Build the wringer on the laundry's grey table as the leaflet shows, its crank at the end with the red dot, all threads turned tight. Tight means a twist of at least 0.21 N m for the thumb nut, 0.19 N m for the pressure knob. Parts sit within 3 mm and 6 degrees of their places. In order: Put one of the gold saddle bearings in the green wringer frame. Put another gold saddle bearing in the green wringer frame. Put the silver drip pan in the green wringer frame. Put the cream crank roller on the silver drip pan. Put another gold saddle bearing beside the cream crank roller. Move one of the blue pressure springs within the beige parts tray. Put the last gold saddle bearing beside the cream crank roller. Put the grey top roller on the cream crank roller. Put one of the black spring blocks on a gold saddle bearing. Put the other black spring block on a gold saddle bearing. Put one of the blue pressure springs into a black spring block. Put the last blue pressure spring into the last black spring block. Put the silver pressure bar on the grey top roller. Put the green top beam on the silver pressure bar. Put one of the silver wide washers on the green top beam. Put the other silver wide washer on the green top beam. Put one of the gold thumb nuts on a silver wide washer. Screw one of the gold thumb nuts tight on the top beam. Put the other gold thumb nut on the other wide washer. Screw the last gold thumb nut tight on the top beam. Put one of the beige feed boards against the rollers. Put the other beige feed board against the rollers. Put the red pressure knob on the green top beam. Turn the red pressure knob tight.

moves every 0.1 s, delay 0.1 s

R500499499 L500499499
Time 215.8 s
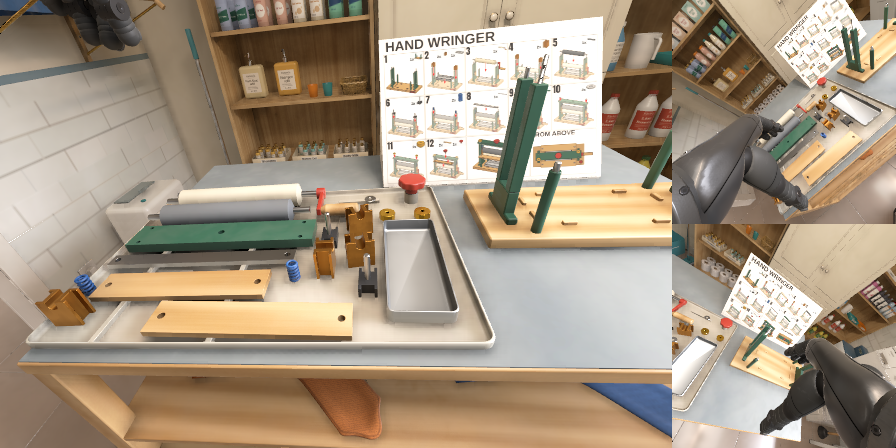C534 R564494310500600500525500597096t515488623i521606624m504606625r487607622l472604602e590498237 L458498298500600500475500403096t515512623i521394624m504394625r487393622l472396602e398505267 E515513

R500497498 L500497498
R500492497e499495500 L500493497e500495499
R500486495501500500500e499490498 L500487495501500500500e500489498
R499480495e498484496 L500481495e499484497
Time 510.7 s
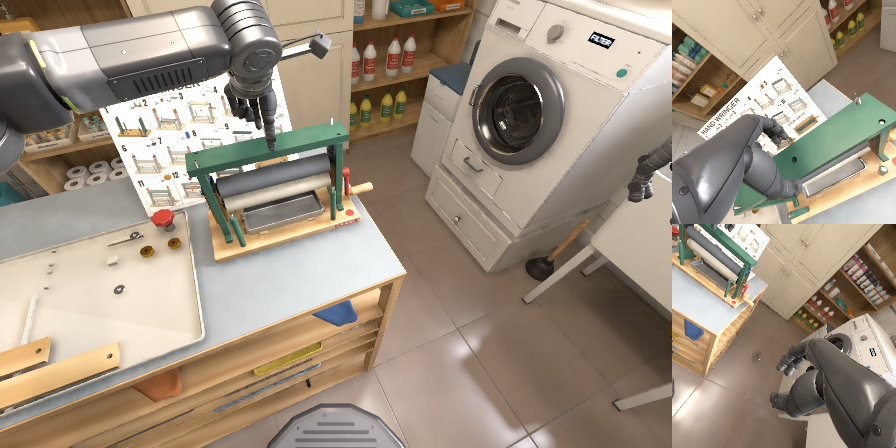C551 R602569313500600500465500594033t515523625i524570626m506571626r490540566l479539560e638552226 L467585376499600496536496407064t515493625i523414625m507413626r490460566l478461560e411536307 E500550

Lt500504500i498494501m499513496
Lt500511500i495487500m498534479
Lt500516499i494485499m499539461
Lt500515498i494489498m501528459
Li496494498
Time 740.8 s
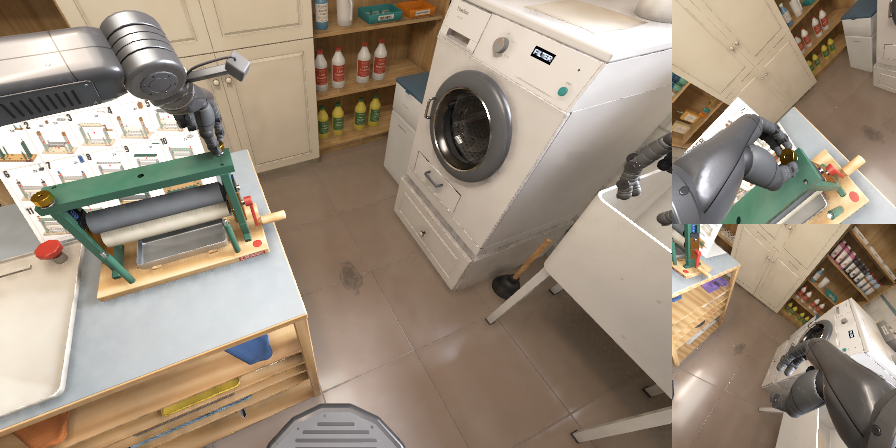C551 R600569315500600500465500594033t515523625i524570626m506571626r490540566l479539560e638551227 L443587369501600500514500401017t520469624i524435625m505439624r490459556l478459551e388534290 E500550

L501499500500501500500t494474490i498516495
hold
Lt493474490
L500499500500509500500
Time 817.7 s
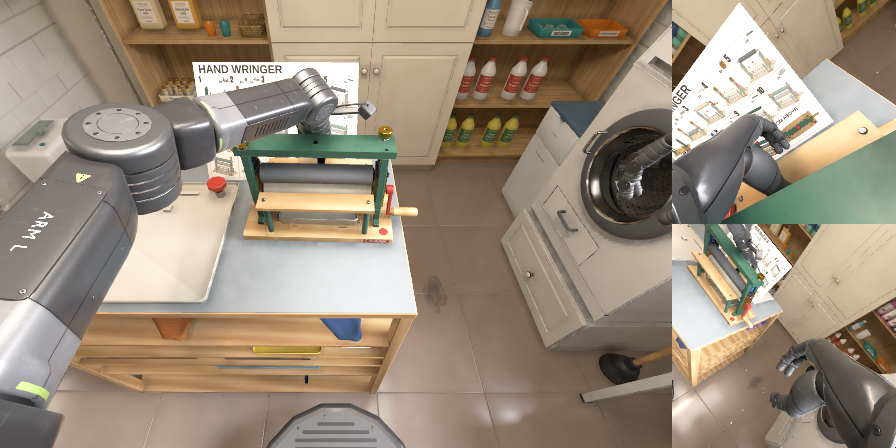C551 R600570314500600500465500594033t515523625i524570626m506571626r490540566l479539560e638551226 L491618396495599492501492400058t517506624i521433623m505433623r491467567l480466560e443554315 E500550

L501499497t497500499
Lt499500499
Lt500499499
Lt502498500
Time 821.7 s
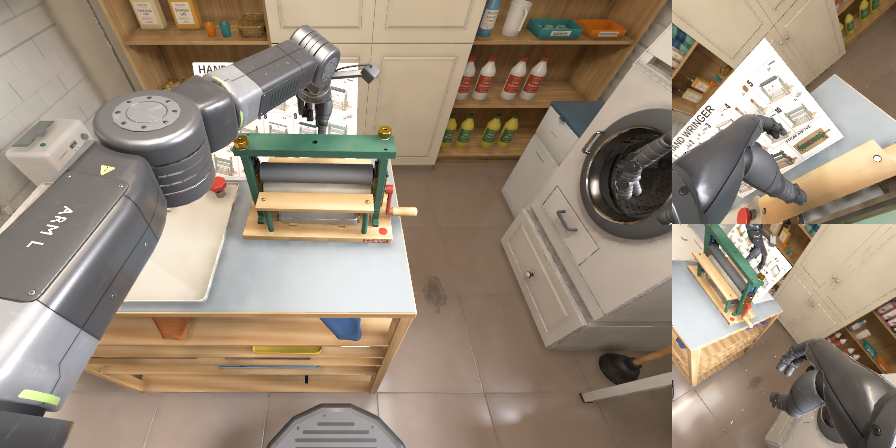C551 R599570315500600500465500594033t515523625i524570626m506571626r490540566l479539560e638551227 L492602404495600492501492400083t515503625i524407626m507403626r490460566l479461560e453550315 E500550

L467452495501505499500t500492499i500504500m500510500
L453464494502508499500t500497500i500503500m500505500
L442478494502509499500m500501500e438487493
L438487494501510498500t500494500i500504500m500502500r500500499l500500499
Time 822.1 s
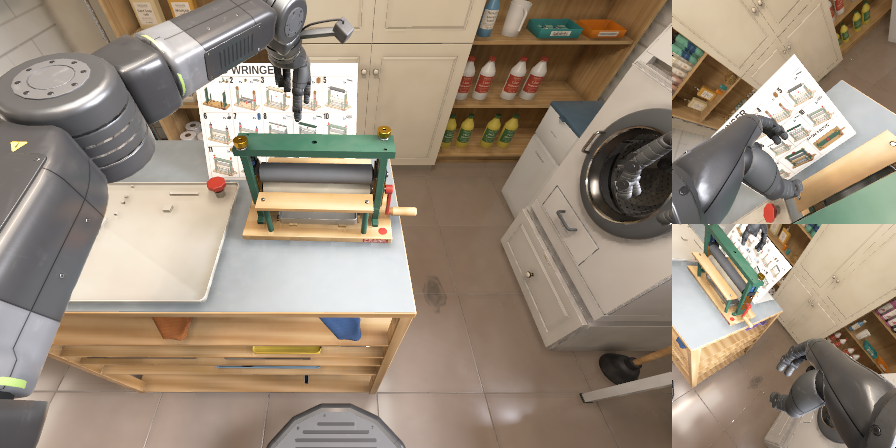C551 R599570315500600500465500594033t515523625i524570626m506571626r490540566l479539560e637551227 L478585402495600494493494400065t515494625i524414625m507414625r490460566l479461560e438542315 E500550

L439499493501510498500t500501500i500501500m500501500r499500500l500501500
L441509492501510498500t500496500i500502500m500503500r500500499l500500499
L442521493502510498500t500501500i500498500m500500499r500500501l500500501
L446527494502509498500m500500499
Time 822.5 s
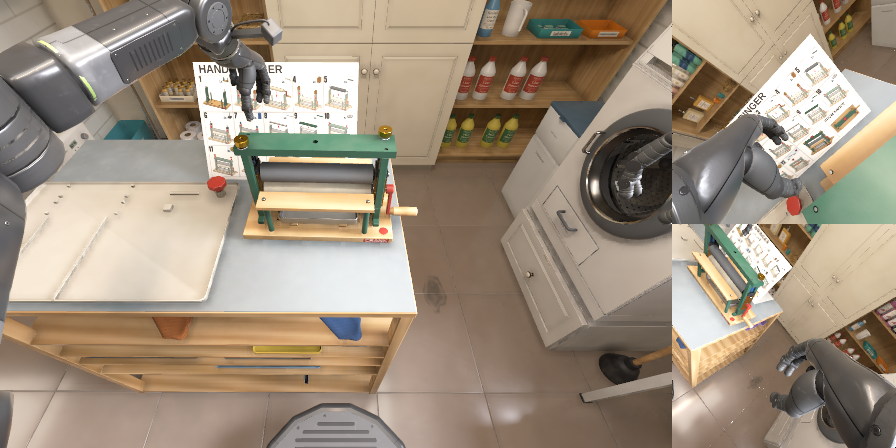C551 R600569315500600500465500594033t515523625i524570626m506571626r490540566l479539560e638551227 L455586400496600496480496402060t515491625i524416625m506415625r490460566l479461559e416542310 E500550

L448535494501508498500m500499500e465520483
L452539494501508498500
L455543495501507498500
L458546495501507499500
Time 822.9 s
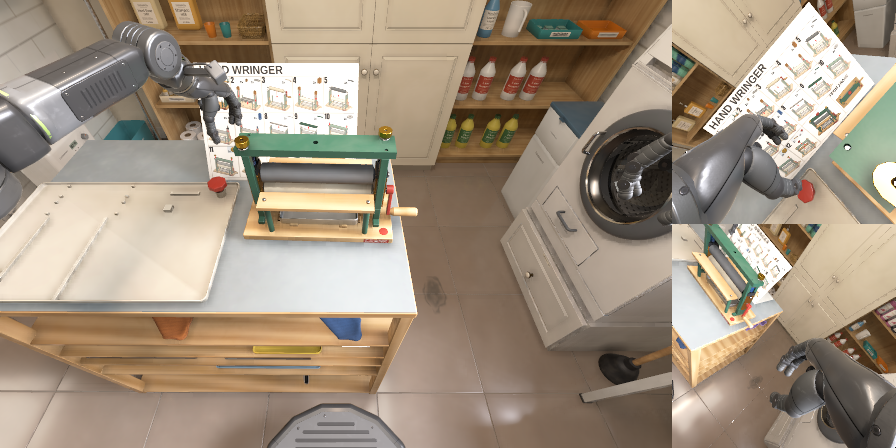C551 R600570315500600500465500594033t515523625i524570626m506571626r490540566l479539560e638551227 L436600398499600499468499405062t515492625i524414625m506414625r490460567l478461560e402550304 E500550

L464549496501506499500
L469552496501505499500
L481550498
L491544499
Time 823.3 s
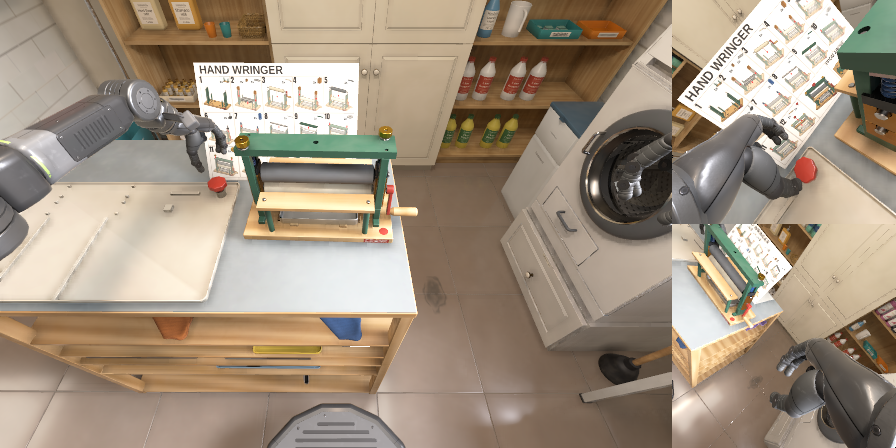C551 R600570315500600500465500594033t515523625i524570626m506571626r490540566l479539560e638551227 L423620397500600500461500408062t515492625i524414625m506415625r490460567l478461560e397562300 E500550

L499530499
L500513499
hold
hold
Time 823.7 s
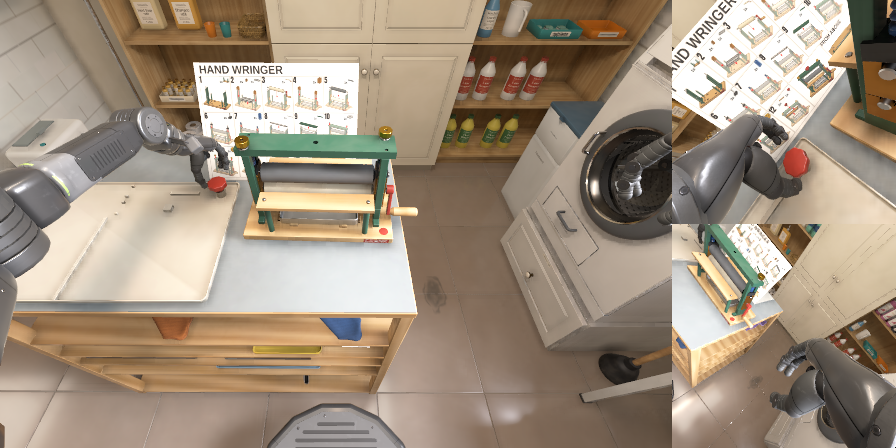C551 R600570315500600500465500594033t515523625i524570626m506571626r490540566l479539560e638551227 L422630397500600500461500408062t515492625i524414625m506415625r490460567l478461560e399569300 E500550

L499507499e502501502
L498514499e503504501
L499518499
L499516499
L500510499
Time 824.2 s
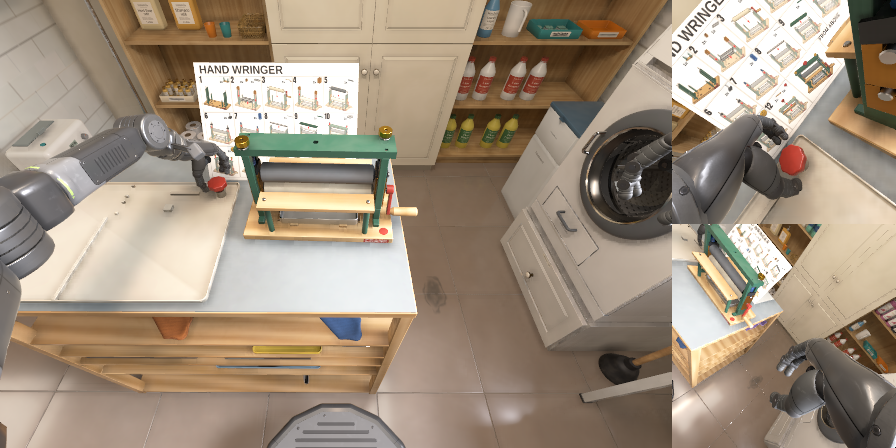C551 R600570315500600500465500594033t515523625i524570626m506571626r490540566l479539560e638551227 L422635397500600500461500408062t515492625i524414625m506415625r490460567l478461560e401571300 E500550

hold
hold
hold
L499499500t500496500i500505500m500505500
L499499501
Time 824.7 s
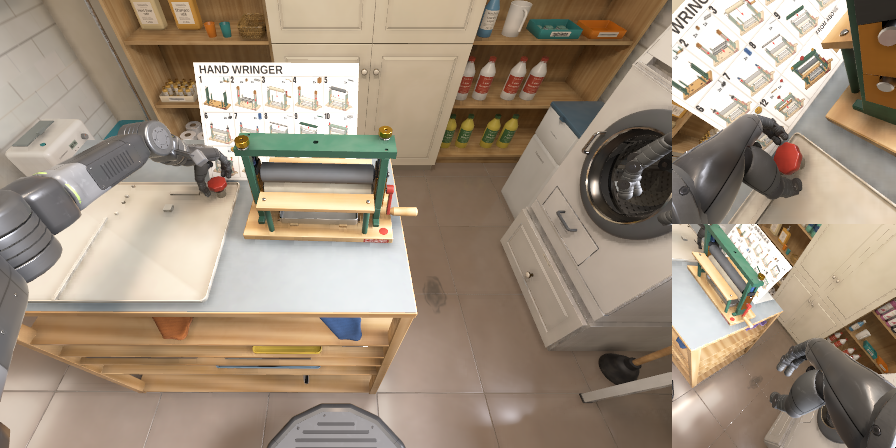C551 R600569315500600500465500594033t515523625i524570626m506571626r490540566l479539560e638551227 L422637397500600500461500408062t515492625i524414625m506415625r490460567l478461560e401571300 E500550

Lt500496500i500505500m500505500
L500499500t500496500i500505500m500505500
Lt500496500i500505500m500505500
Lt500496500i500505500m500505500
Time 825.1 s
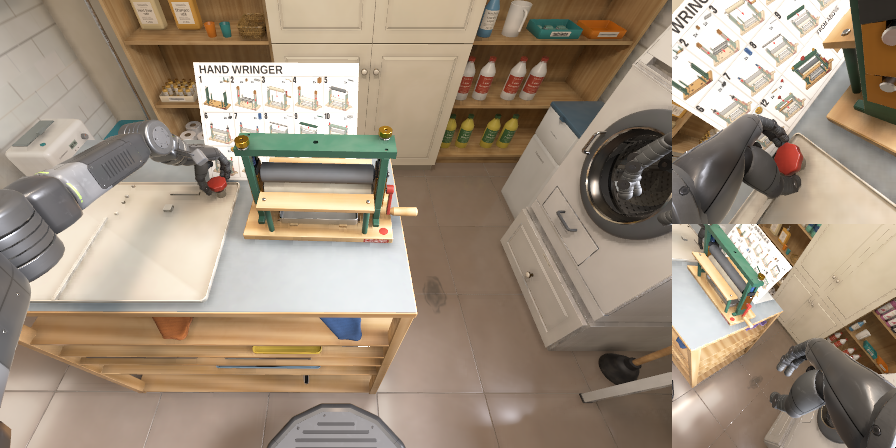C551 R600570315500600500465500594033t515523625i524570626m506571626r490540566l479539560e638551227 L422637397500600500461500408052t515487625i524420625m506421625r490460567l478461560e401571301 E500550

Lt500496500i500505500m500505500
Lt500501500i500505500m500505500
Lt500493499i500503499m500503499r500500499l500500499
L499490499t501484497i499505499m500505498r500500497l501500497
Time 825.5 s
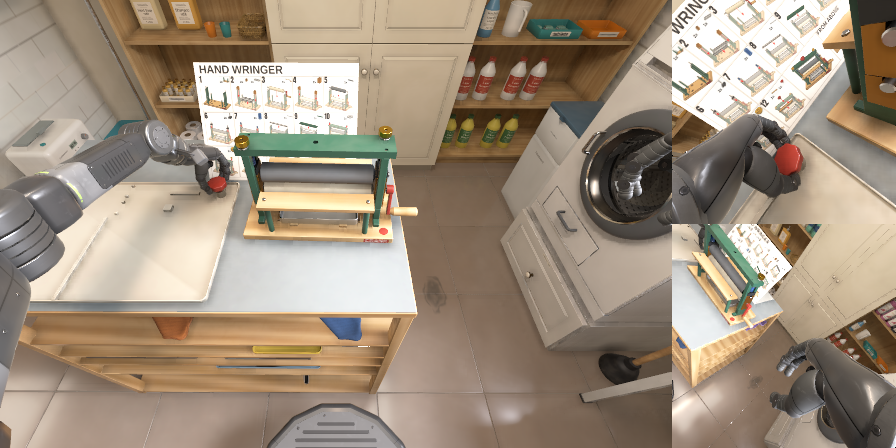C551 R600570315500600500465500594033t515523625i524570626m506571626r490540566l479539560e638551227 L422637397500600500461500408046t515487625i524426626m506426626r490460567l478461560e401571301 E500550

L499474499t501477495i499508498m500507497
L503457502500498500500t501479496m500508497r500500497
L511447507500496500500t501480496i499512498m499511497r500500497l501500497
L519446512500493500500r500500497e507470510
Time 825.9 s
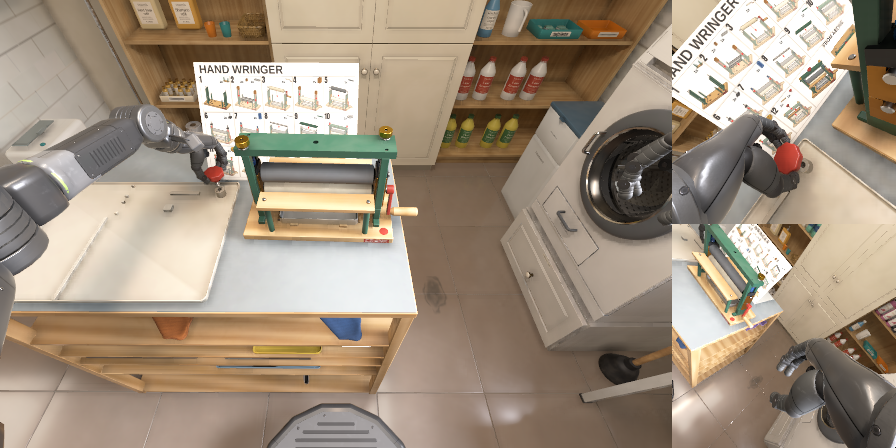C551 R600569315500600500465500594033t515523625i524570626m506571626r490540566l479539560e638551227 L423626398500600500463500407043t515483624i524425625m507425625r490460563l479461557e399567300 E500550

L525447516500491500500r500500497e516469515
L529449517500489500500i499511498r500500497l500500498
L531449515500488500500
L533450512500488500500r500499497l500500498
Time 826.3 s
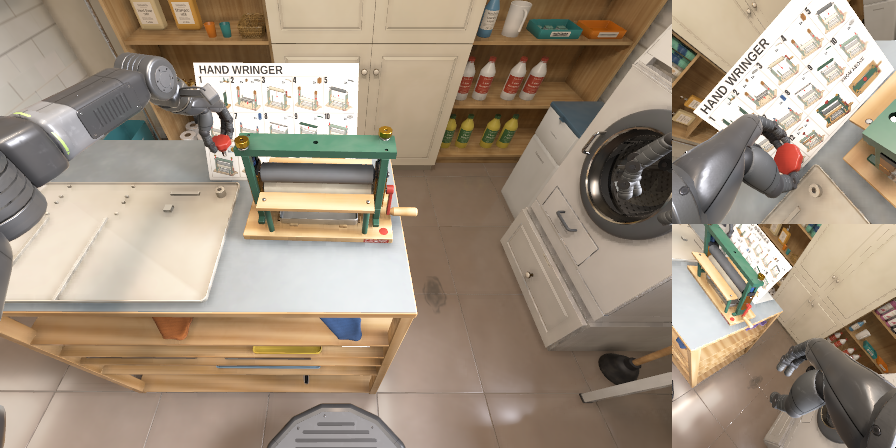C551 R600570315500600500465500594033t515523625i524570626m506571626r490540566l479539560e638551227 L432607404500600500475500403042t515483624i524425625m506426625r491460560l479461554e404556305 E500550

L535450509500487500500
L537452505500486500500
L540455500500485500500r499499499l500499499e529470509
L543458494500484500500
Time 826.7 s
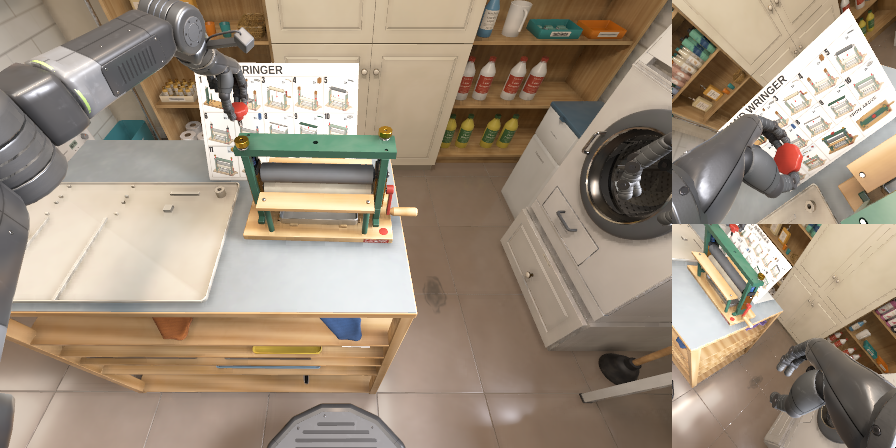C551 R600570315500600500465500594033t515523625i524570626m506571626r490540566l479539560e638551227 L446588407500600500493500400042t515483624i524425625m506426625r491459557l479461552e414546310 E500550

L545461488500483500500
L545468480500483500500r500499499l500499499
L546475472500483500500
L544483466500483500500e517479499
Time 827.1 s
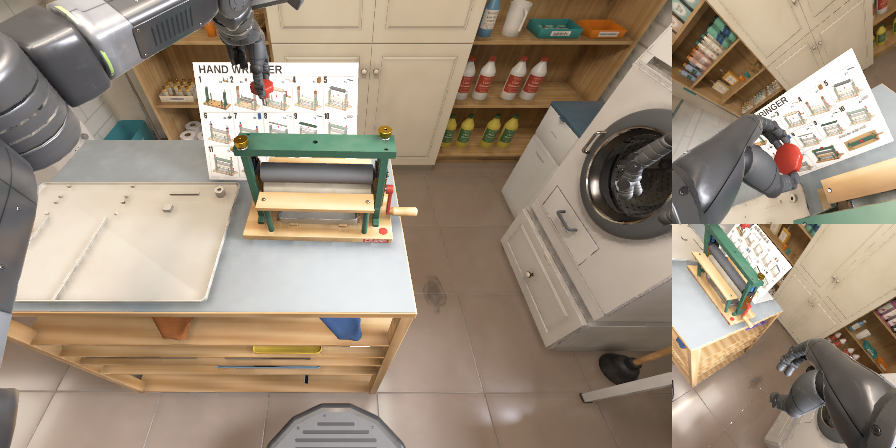C551 R600570315500600500466500594033t515523625i524570626m506571626r490540566l479539560e638551227 L464574402500600500515500401042t515483624i524425625m506426625r490458556l478459551e424535311 E500550

L543489461500483500500e516481498
L541496458500484500500e517484499
L539502454500485500500
L532509459499488500500
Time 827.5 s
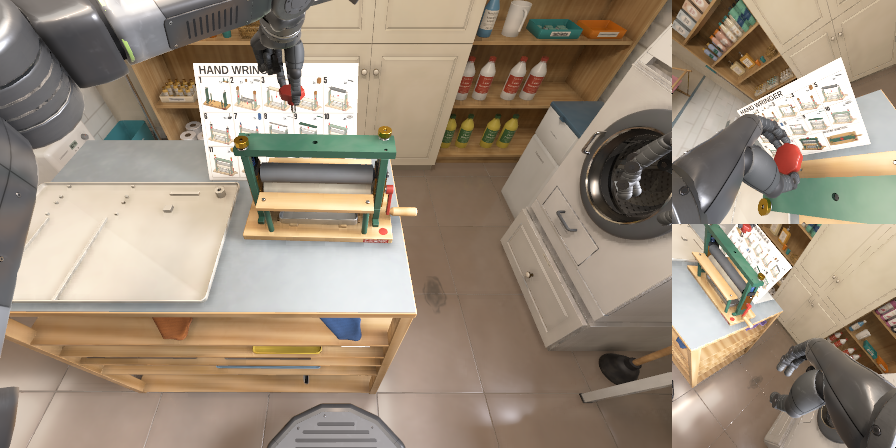C551 R600570315500600500465500594033t515523625i524570626m506571626r490540566l479539560e638551227 L481571387500600501537501407042t515483624i524425625m506426625r490458556l478459551e430528311 E500550

L522518470499492500500
L511520482499495499500
L503512492
L500503498
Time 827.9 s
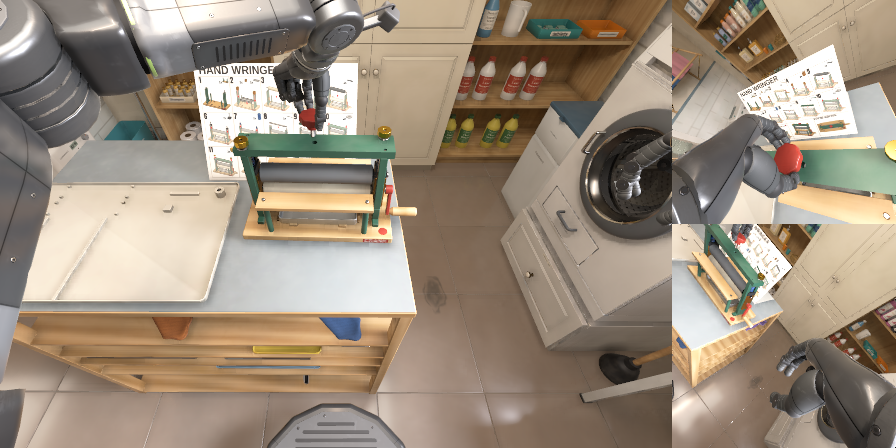C551 R599570315500600500465500594033t515523625i524570626m506571626r490540566l479539560e637551227 L489578377500600501547501412042t515483624i524425625m506426625r490458556l478459551e433529312 E500550

hold
hold
L500501499500501500500
L499504499500502500500
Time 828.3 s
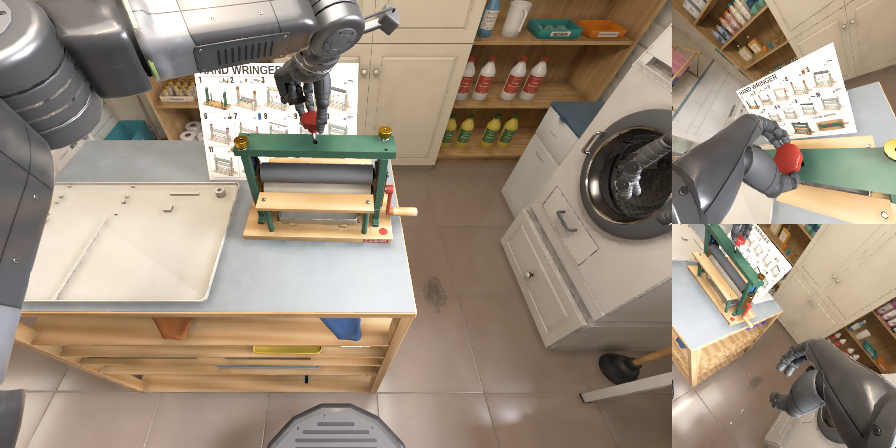C551 R600570315500600500465500594033t515523625i524570626m506571626r490540566l479539560e638551227 L490578377500600500547500412042t515483624i524425625m506426625r490458556l478459551e433529312 E500550

L499506499
L498505499500501500500
L499505499
L499505499
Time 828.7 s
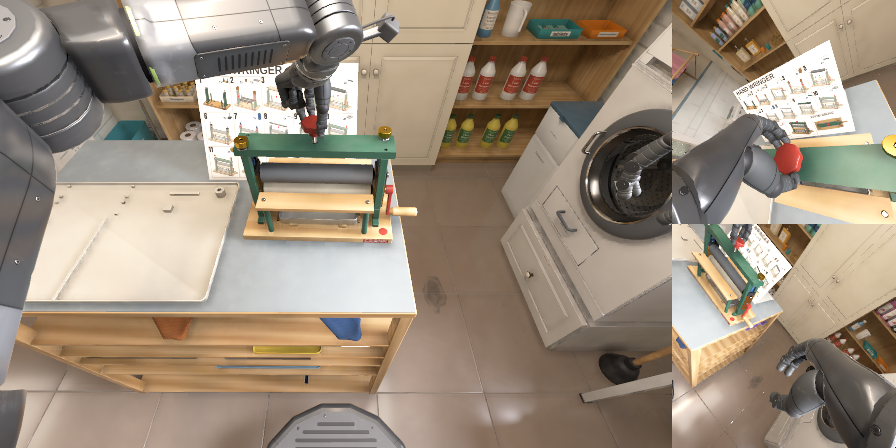C551 R600570315500600500465500594033t515523625i524570626m506571626r490540566l479539560e638551227 L490580377500600500545500411042t515483624i524425625m506426625r490458556l478459551e433530312 E500550

hold
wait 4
L498498499
hold
hold
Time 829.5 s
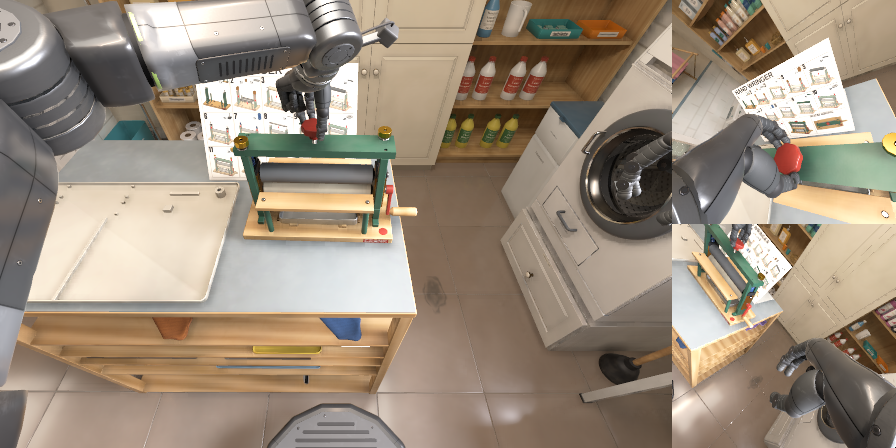C551 R600570315500600500465500594033t515523625i524570626m506571626r490540566l479539560e638551227 L490582377500600500545500411042t515483624i524425625m506426625r490458556l478459551e433531312 E500550

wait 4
L498501499
L498503499
L499504499
L499504499
hold
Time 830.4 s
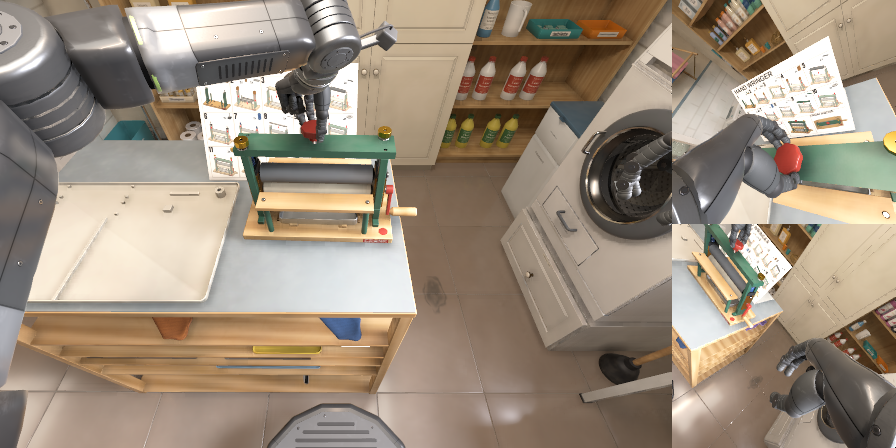C551 R599570315500600500465500594033t515523625i524570626m506571626r490540566l479539560e638551227 L490583377500600500545500411042t515483624i524425625m506426625r490458556l478459551e432532312 E500550

hold
hold
L498500499500522500500e481498496
L498500499499544500500
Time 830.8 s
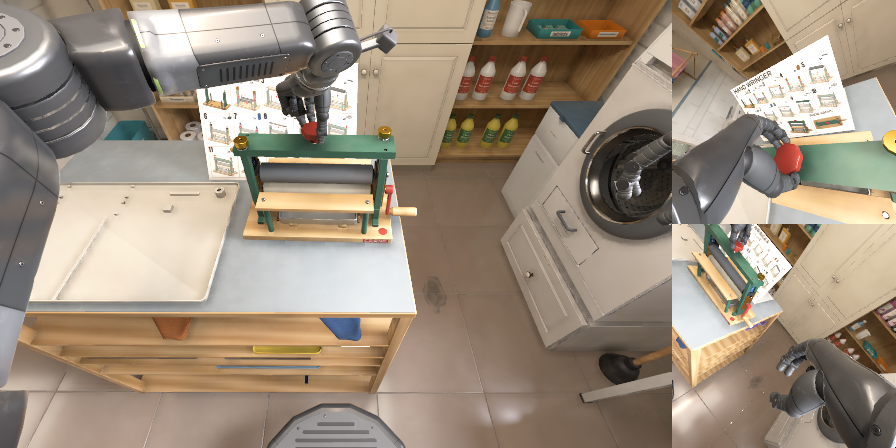C551 R599570315500600500465500594033t515523625i524570626m506571626r490540566l479539560e637551227 L490584377500600500545500411042t515483624i524425625m506426625r490458556l478459551e432532312 E500550

L498500499499557500500
L498500499500558500500e462515492
L498500498500555500500t498480497i498512498m501510498r500499500l500499500
L498499498500552500500
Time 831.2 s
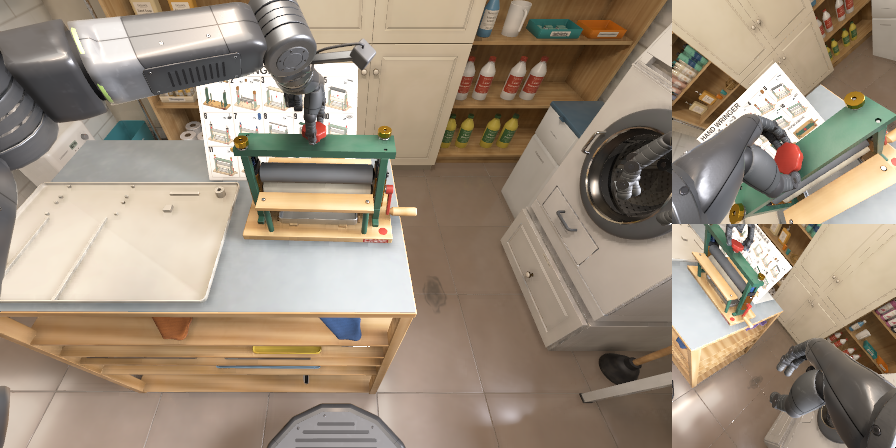C551 R599570315500600500465500594033t515523625i524570626m506571626r490540566l479539560e638551227 L490584377499600500482499402042t517483624i524425625m506426625r490458556l478459551e418535310 E500550

L498500499500549499500
L498500499500549499500
L498500499500544499500
L498500499500527500500
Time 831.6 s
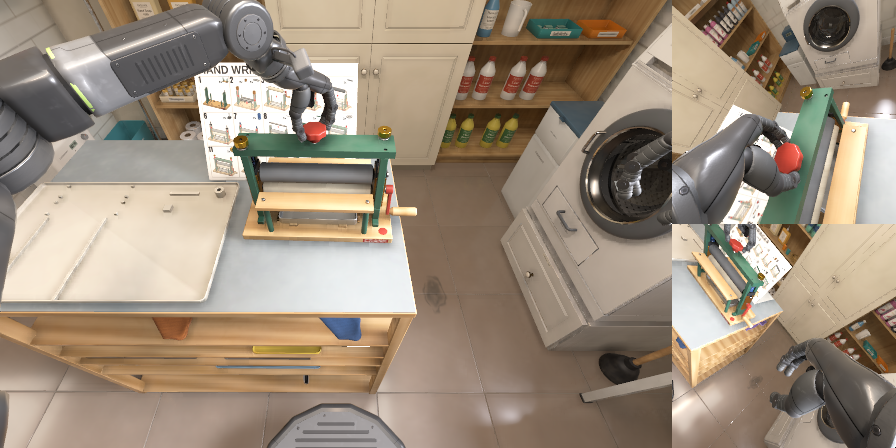C551 R600570315500600500465500594033t515523625i524570626m506571626r490540566l479539560e638551227 L490583377500600500419500441042t515483625i523425625m507425626r490457556l478458551e415545310 E500550

L498500499500511500500
L498500499500502500500
hold
Lt499482496i499511498m500510497
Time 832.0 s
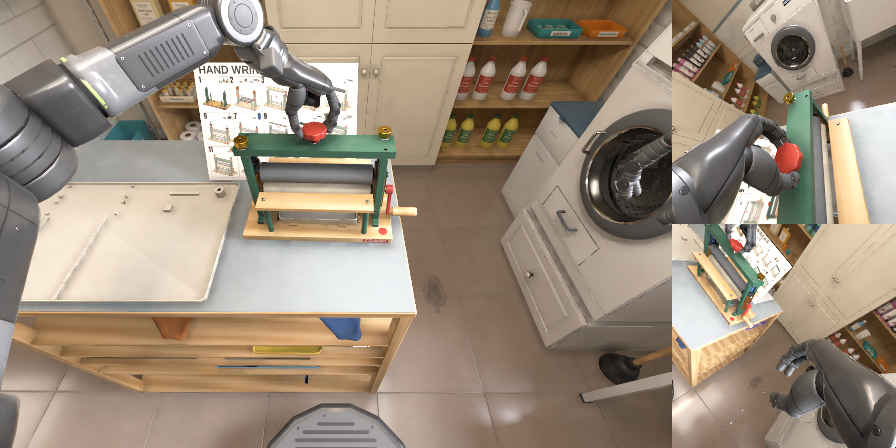C551 R600570315500600500465500594033t515523625i524570626m506571626r490540566l479539560e637551227 L490583377500600501411500455042t515483625i523425625m507425626r490457556l478458551e416546311 E500550

Lt500492499i499505499m500505499
Lt500501500i500499500m500499500
Lt500501500
Lt500502500i500499500m500498500
Lt500502500i500498500m500498500
Lt500504500i500497500m500497500
Lt500508500i499491500m500491500r500501502l501502502
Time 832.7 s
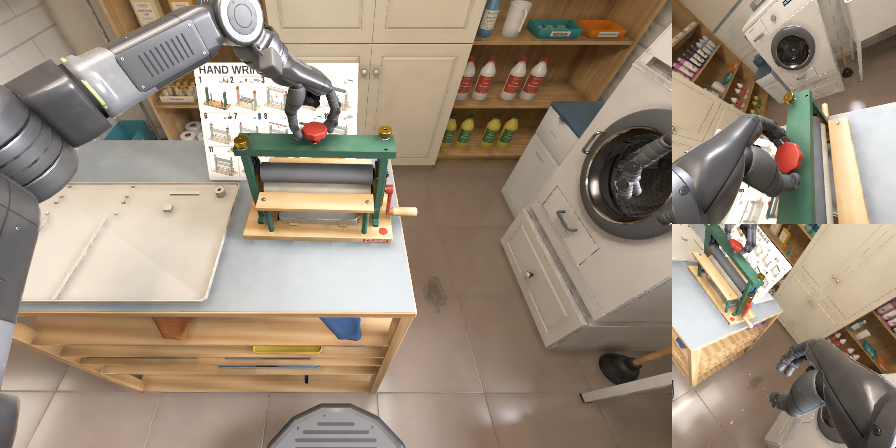C551 R600570315500600500465500594033t515523625i524570626m506571626r490540566l479539560e638551227 L490584377500600501411500455048t515485625i524422626m507422626r490457556l478458551e416546311 E500550

Li500491500m500492500r500502506l500501502
Li500495500m500495500r500501504l501502506
Lt500501500r500501503l500501503
L503497504500498500500i500501500r500500502l501502503
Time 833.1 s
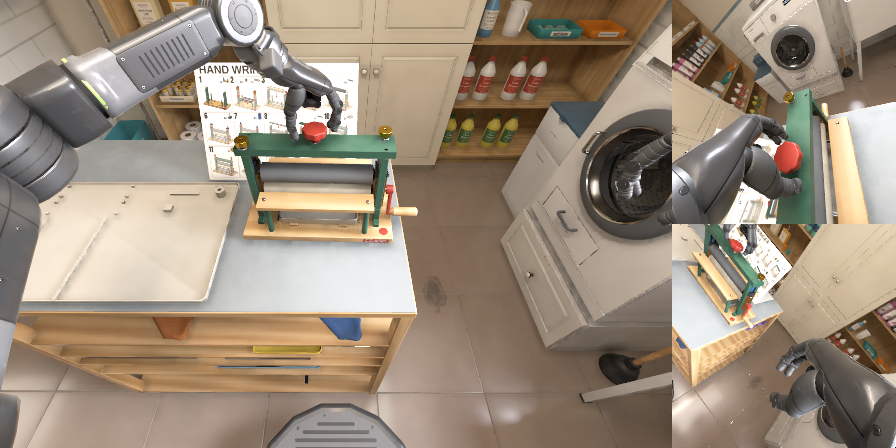C551 R600570315500600500465500594033t515523625i524570626m506571626r490540566l479539560e638551227 L490584377500600500411500455064t515492625i524413626m507414626r490459561l478460554e416547311 E500550

L508496510500495500500l501501503
L508496514500492500500r500500502
L503498513500491500500r500500502l500500502e511493504
L500498512501491500500t499496500r500500502
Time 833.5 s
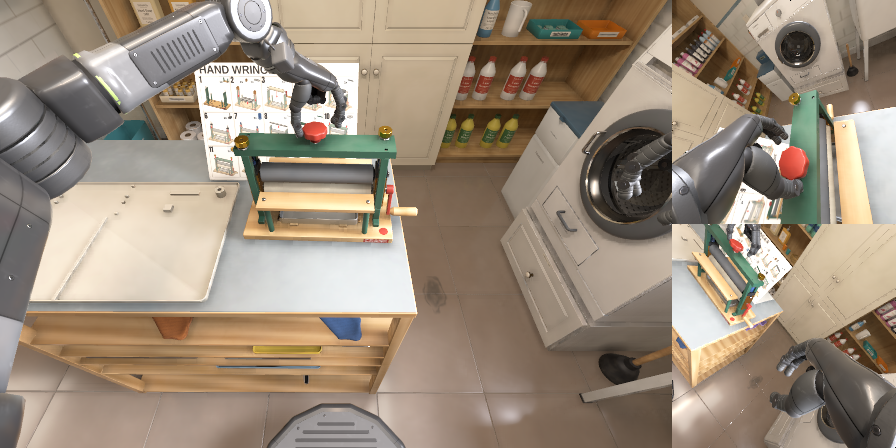C551 R600570315500600500465500594033t515523625i524570626m506571626r490540566l479539560e638551227 L492583380500600500413499450067t516496625i524414626m507414626r490459563l479461558e420546312 E500550

L500498511501492499500t499493500r500500502l500500501
L501498510501492499500t499492500
L502498510500492500500t500490500r500501501
L504498509500491500500t501490500
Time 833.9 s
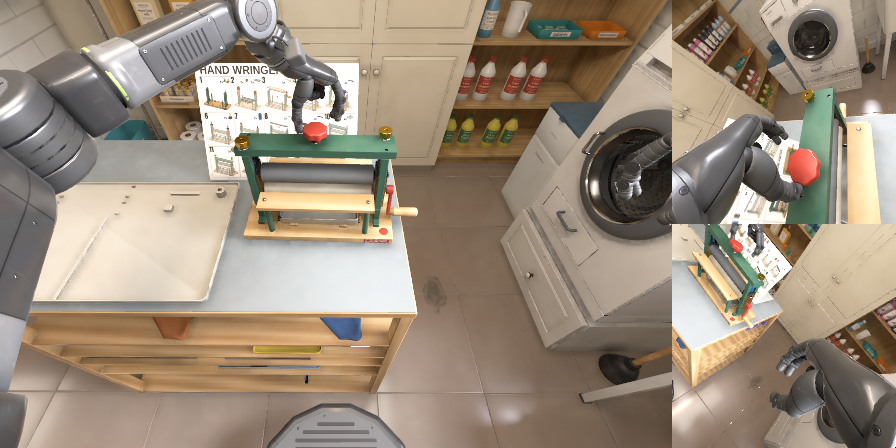C551 R600570315500600500465500594033t515523625i524570626m506571626r490540566l479539560e638551227 L492583385500600500420500441069t514498624i524414626m507414626r490459565l479461559e423544313 E500550

L505499508500491500500t502490500
L505498507501491499500t504491500
L506498505501492500500t506492501
L506498504501492500500t507494501
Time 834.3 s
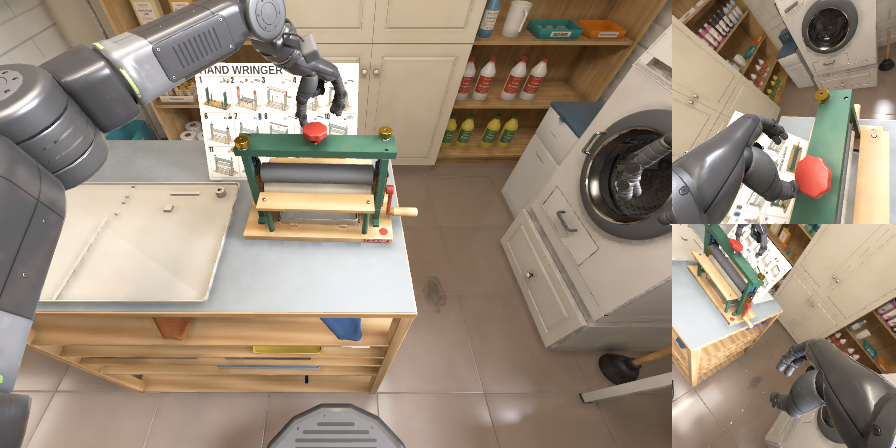C551 R600570315500600500465500594033t515523625i524570626m506571626r490540566l479539560e638551227 L493583388500600500427500432063t510492624i524414626m507414626r490460566l479461559e426543313 E500550

L507498503500491500500t508496501
L507499502500491499500t508498500
L508499500500491499500t508501500
L508499498500492500500t508503500
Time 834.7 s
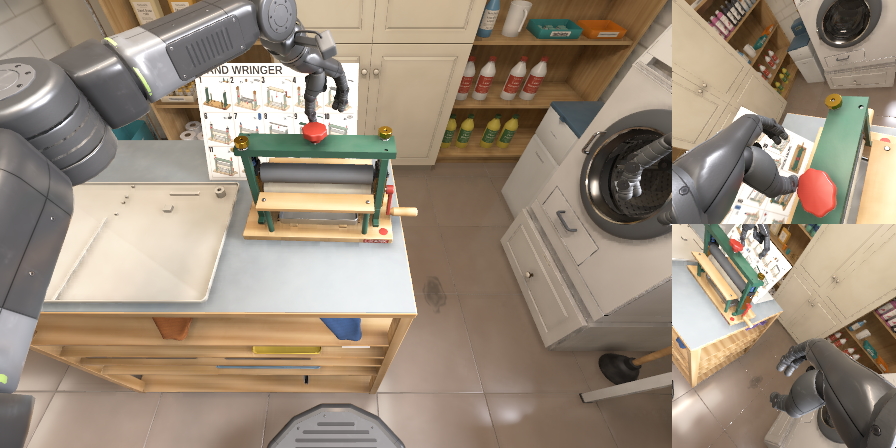C551 R600570315500600500465500594033t515523625i524570626m506571626r490540566l479539560e638551227 L496583391500600500436500423056t513485624i524414626m507414626r490460566l479461559e429542313 E500550

L507499497500491500500t508505501
L506499496500491500500t507508501
L504499495501491500500t505509500e503491500
L503500493500491500500t503510500
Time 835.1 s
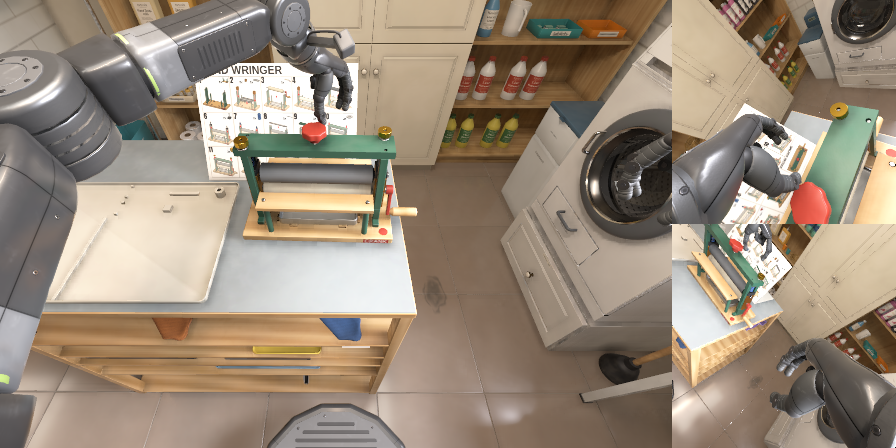C551 R600570315500600500465500594033t515523625i524570626m506571626r490540566l479539560e638551227 L499583390500600500445500416056t519486625i524414626m507414626r490460566l479461559e431539313 E500550

L502500492500491499500t501510500
L501500491500492499500t499511500
L499499491500492500500t498511499
L497499490500491501500t497511499
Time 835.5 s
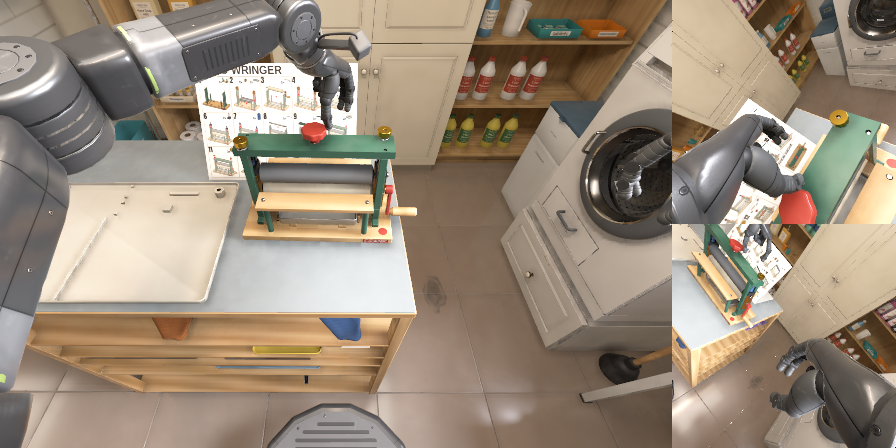C551 R599570315500600500465500594033t515523625i524570626m506571626r490540566l479539560e637551227 L500583389500600500454500411059t520488625i524414626m507414626r490460566l479461559e430537313 E500550

L495499490500491500500t495511499
L493499491500492500500t494510499
L492500491500492500500t493508499
L491500491500491500500t492506499
